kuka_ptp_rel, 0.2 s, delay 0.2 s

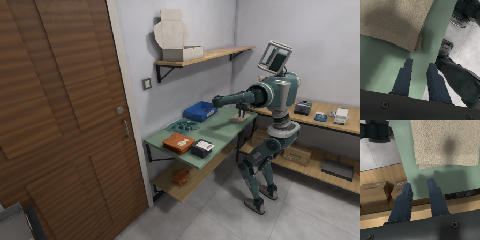R joints 86 61 -105 130 75 -77 -31, 335 -222 88, 1 -1 -100, 98 21 1, 24. L joints 72 21 -92 121 71 -92 22, 296 25 86, 0 1 -100, -98 -20 0, 24. Torso joints 390. Base. Camera -563 1365 806, 73 -53 -43, -61 -79 -7

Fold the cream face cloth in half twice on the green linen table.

R: PTP_REL {A1 0.68, A2 -0.66, A3 -0.95, A4 -0.66, A5 0.17, A6 0.35, A7 6.50}
R: GRIP(47.5)
L: PTP_REL {A1 0.39, A2 2.39, A3 1.05, A4 -0.28, A5 0.85, A6 0.17, A7 0.20}
L: GRIP(63.5)
SET_torso({t1 1.4})
